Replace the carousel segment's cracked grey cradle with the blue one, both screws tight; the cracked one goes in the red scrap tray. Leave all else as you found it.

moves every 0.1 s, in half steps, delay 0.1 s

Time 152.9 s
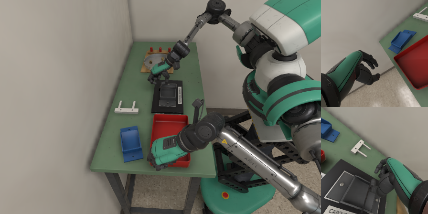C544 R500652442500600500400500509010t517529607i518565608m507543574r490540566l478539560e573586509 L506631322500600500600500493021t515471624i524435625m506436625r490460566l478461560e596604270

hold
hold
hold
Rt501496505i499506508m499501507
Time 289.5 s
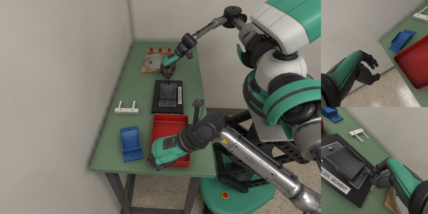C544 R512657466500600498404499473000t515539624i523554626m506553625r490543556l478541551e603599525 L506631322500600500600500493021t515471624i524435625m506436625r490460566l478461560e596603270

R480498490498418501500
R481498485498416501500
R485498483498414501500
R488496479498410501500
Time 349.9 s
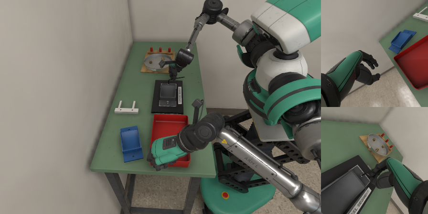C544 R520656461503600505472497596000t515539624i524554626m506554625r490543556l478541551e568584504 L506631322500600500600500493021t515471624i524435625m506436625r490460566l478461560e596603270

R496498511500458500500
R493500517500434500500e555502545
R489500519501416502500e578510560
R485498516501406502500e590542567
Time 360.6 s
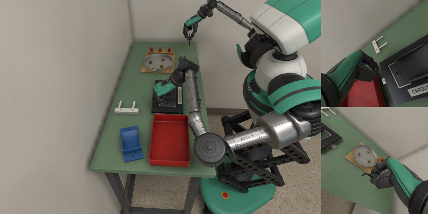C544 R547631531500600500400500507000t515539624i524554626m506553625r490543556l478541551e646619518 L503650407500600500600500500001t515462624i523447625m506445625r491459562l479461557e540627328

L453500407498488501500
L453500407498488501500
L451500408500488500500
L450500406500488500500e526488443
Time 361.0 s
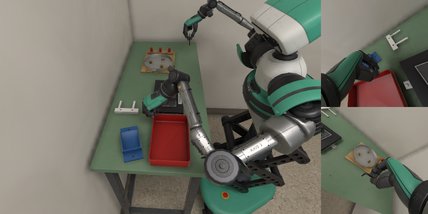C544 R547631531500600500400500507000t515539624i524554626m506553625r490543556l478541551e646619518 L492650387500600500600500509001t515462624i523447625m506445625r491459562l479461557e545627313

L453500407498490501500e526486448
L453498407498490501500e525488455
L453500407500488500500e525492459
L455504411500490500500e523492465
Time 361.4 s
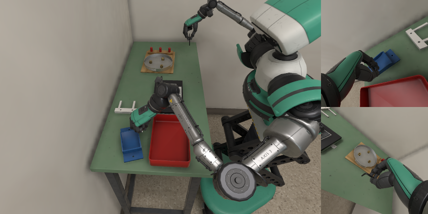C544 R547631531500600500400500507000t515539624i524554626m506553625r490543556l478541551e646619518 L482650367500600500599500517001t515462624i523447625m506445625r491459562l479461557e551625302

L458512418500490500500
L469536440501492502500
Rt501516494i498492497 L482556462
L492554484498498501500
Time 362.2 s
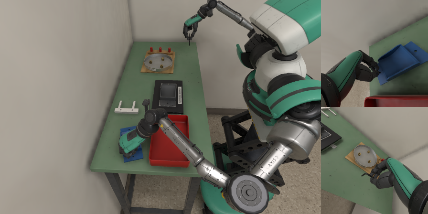C544 R547631531500600500400500507000t515539624i524554625m506553625r490543556l478541551e646619518 L473663350500600500597500524001t515462624i523447625m506445625r491459562l479461557e557627296

L502500499
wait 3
L502508499
L504518498
L502518499
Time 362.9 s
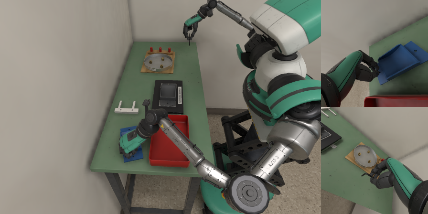C544 R547631531500600500400500507000t515539624i524554625m506553625r490543556l478541551e646619518 L473663350500600500597500524001t515462624i523447625m506445625r491459562l479461557e557628295

L500512500
L500506500
L500504500
L500502500
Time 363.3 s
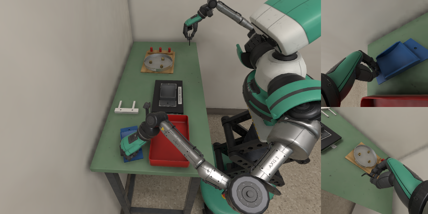C544 R547631531500600500400500507000t515539624i524554625m506553625r490543556l478541551e646619518 L473667350500600500597500523001t515462624i523447625m506445625r491459562l479461557e558629295

L502502499
L502502499
L501502502
L501504502
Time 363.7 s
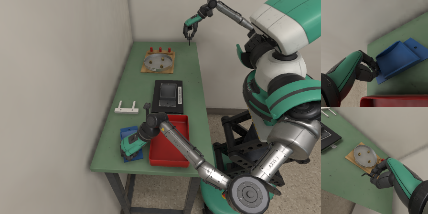C544 R547631531500600500400500507000t515539624i524554625m506553625r490543556l478541551e646619518 L473667350500600499597500524001t515462624i523447625m506445625r491459562l479461557e558629295

L500504500
hold
L500502500
hold
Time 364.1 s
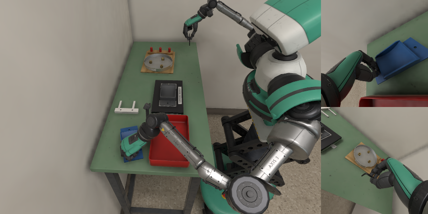C544 R547631531500600500400500507000t515539624i524554625m506553625r490543556l478541551e646619518 L473668350500600499597500524001t515462624i523447625m506445625r491459562l479461557e558629295

L500502500502500499500
hold
hold
Lt499498500m500501500
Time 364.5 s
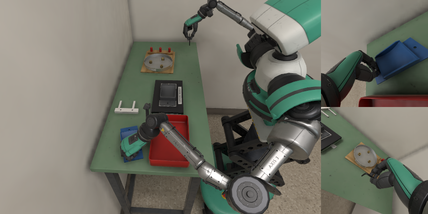C544 R547631531500600500400500507000t515539624i524554625m506553625r490543556l478541551e646619518 L473668350500600500597500523001t515462624i523447625m506445625r491459562l479461557e558629295

Lt500499500
Lt500501500i500499500m500499500
Li500498500m500499500
Lt500502500i500497500m500498500
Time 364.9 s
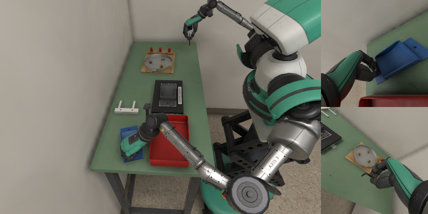C544 R547631531500600500400500507000t515539624i524554625m506553625r490543556l478541551e646619518 L473668350500600500597500524002t515463625i523447625m506444626r491459562l479461557e558629295

Lt500503500i500497500m500497500
Lt500506500i500493500m500494500r500500501
Lt500510499i500491500m500491499r500500502l500500502
Lt500510499m500494499
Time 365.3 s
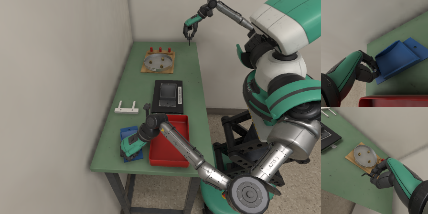C544 R547631531500600500400500507000t515539624i524554625m506553625r490543556l478541551e646619518 L473668350500600500597500524011t515466624i523441625m506440626r491459563l479461557e558629295

Lt500509499m500497500r499500502
Lt500501500l500500501
Lt500498501r500501501
Lt500496501i501499500r500501501l500500501
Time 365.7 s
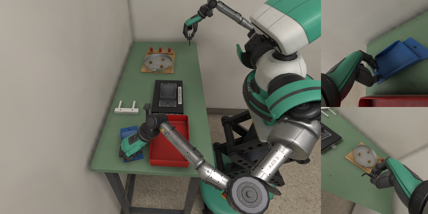C544 R547631531500600500400500507000t515539624i524554625m506553625r490543556l478541551e646619518 L473668350500600500597500523025t515475624i523436625m506435625r490459565l479461559e558629295

Rt502516494i498491496 Li501500500
Lm500501500
L500496500t500495499i499502500m500503499r500500499l500500499
L500474500i499502500m500502499r500500497l500500497
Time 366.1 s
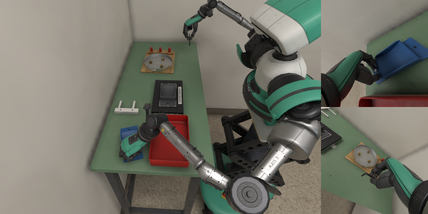C544 R547631531500600500400500507000t515539624i524554625m506553625r490543556l478541551e646619518 L473668350500600500597500524021t515472625i524435625m506435625r490460566l479461559e558629295

L500450500t500501500i499500500m500499500r500500501l501500500
L503428507t500502500i500499500e487472502
L508420521500502500500r500500502l500500502
L516440548500508500500t500501500l500500501
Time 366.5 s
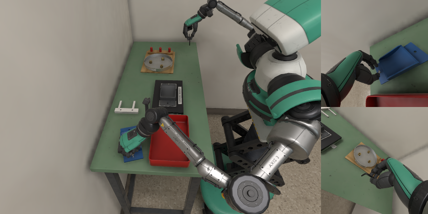C544 R547631531500600500400500507000t515539624i524553625m506553625r490543556l478541551e646619518 L474659351500600500597500524019t515470624i523436625m506436625r490460566l479461559e557626295

L526468572500512500500
R500500500 L533486591500514500500
L535496599500514500500
L536500602500514500500e470504548
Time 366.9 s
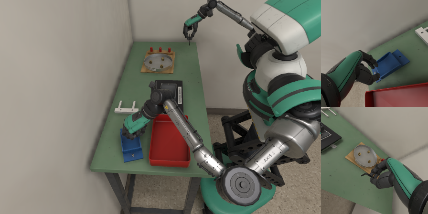C544 R547631531500600500400500507000t515539624i524553625m506553625r490543556l478541551e646619518 L479650365500600500599500516020t515471624i523435625m506435625r490460566l479461560e552625301

L536500602500516500500e470500552
L538498602500516500500e470502557
L538498602500516500500e472504562
L538500602500514500500e474504566
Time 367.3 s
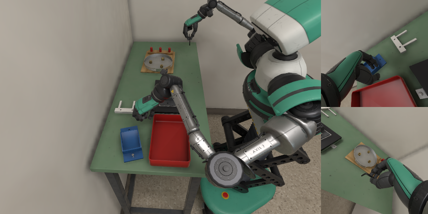C544 R547631531500600500400500507000t515539624i524553625m506553625r490543556l478541551e646619518 L487650387500600500600500505020t515471624i523435625m506435625r490460566l479461560e545625312

L536498602502514499500e478502569
L538500602502516499500e481502571
L538500602500516500500e485498574
L538500602500516500500e486496576
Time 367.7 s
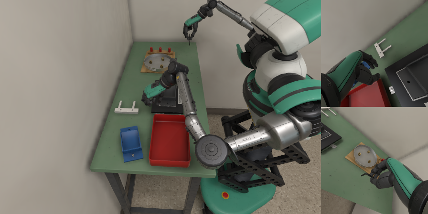C544 R547631531500600500400500507000t515539624i524553625m506553625r490543556l478541551e646619518 L495650409500600500600500494020t515471624i523435625m506435625r490460566l479461560e540626327

L536498602500516500500e491496578
L536498602502514499500e496494580
L538498602503514501500e501492580
L538500602501516502500e504488578
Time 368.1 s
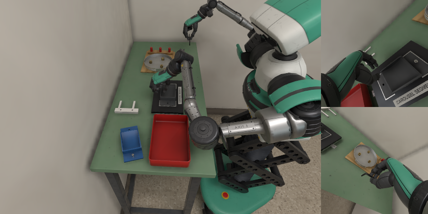C544 R547631531500600500400500507000t515539624i524553625m506553625r490543556l478541551e646619518 L503650431500600500598499482020t515471624i523435625m506435625r490460566l479461560e538625345

L537500600501516502500e503468574
L533508591502514499500e504454563
L528520575502512499500e505456551
L517528545e502470528
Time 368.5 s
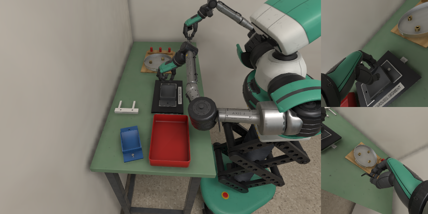C544 R547631531500600500400500507000t515539624i524553625m506553625r490543556l478541551e646619518 L511651452500600499596500471020t515471624i523435625m506435625r490460566l479461560e539618361

L507532514e498482505
L499520498e497492495
hold
L499500498
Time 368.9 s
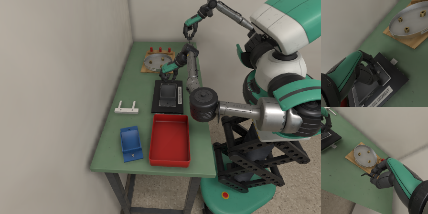C544 R547631531500600500400500507000t515539624i524553625m506553625r490543556l478541551e646619518 L513656458500600500595500469020t515471624i523435625m506435625r490460566l479461560e539614365

hold
hold
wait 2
L500506500t500499500m500501500
L500514500t500493499i500503499m500503499r500500499l500500499
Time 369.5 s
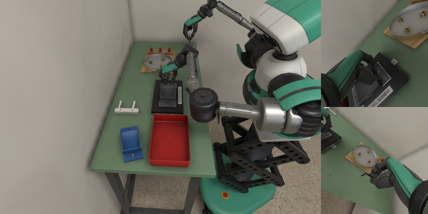C544 R547631531500600500400500507000t515539624i524553625m506553625r490543556l478541551e646619518 L513657458500600500595500469020t515471624i523435625m506435625r490460566l479461560e539614364

L502520499t500498500i500501500m500501500r500499500l500501500
L502524499t500493498i500503499m500503499r500500499l500500499
L500520500t500501500i500499500m500500501r500500501l501500500
L500512500t500503501i500500501
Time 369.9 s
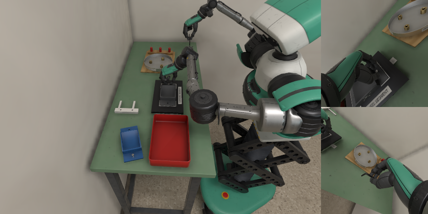C544 R547631531500600500400500507000t515539624i524553625m506553625r490543556l478541551e646619518 L513661458500600500595500469015t515467624i523437625m506437625r490460566l478461559e540616364

L500504500l500500501
hold
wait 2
Lt500494500i500506500m500505500
hold
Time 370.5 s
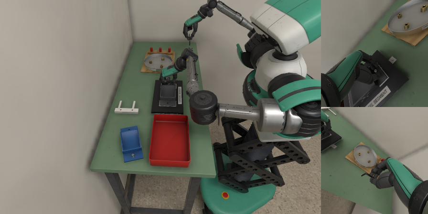C544 R547631531500600500400500507000t515539624i524553625m506553625r490543556l478541551e646619518 L513662458500600500595500469017t515469624i523437626m506437626r490460567l478461560e540617364

Li500507500m500506500
L502502499t500495500i500507500m500506500
Lt500495500i500507500m500506500
Lt500497500i500506499m500503500
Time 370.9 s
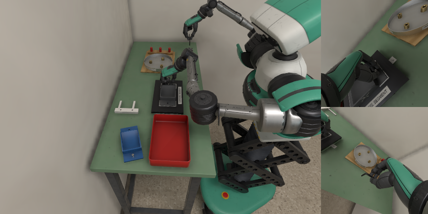C544 R547631531500600500400500507000t515539624i524553625m506553625r490543556l478541551e646619518 L513662458500600500595500469005t515464625i524444626m506443626r490460567l478461560e540617364

Lt500497498i500502498m500502498r500500499l501500499
Li500500499r500500497l501500498
Li500498500
Ll500500498
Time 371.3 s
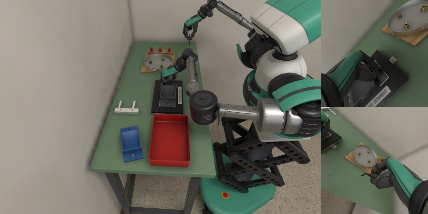C544 R547631531500600500400500507000t515539624i524553625m506553625r490543556l478541551e646619518 L513662458500600500595500469001t515463624i524448625m506444625r490460566l479461559e540617364

hold
hold
Lt499498500r500499499
hold
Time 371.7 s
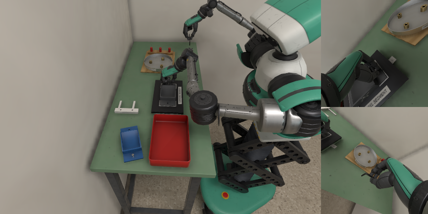C544 R547631531500600500400500507000t515539624i524553625m506553625r490543556l478541551e646619518 L513662458500600500595500469001t516462624i524448625m506444625r490460564l479461557e540617364

L500498500
L499494498
L500488500
L500482500
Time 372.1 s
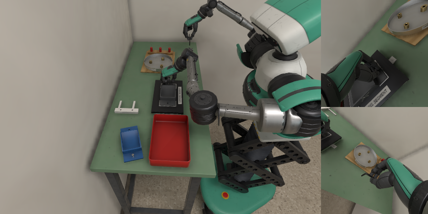C544 R547631531500600500400500507000t515539624i524553625m506553625r490543556l478541551e646619518 L513662458500600500595500469002t515463624i524447626m506444625r490459563l479461557e540617364

L500476500
L500472500e496472502
L500480500e496474502
hold
